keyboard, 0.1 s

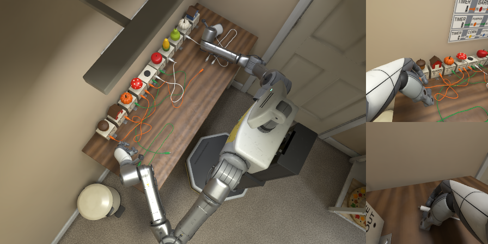R 282 1509 1121, -23 84 49, 91 0 42, 8, tips 17 33 122, 18 66 124, 7 47 80, -11 44 71. L -189 1311 261, 29 84 46, 84 0 -54, 5, tips 17 -36 122, 18 -66 124, 7 -47 80, -11 -44 72. Base. Camera 1513, 5 96 29, 100 -6 0

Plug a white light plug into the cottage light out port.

R> x6 thumb 1 1 0 index 1 -1 0 L> x1
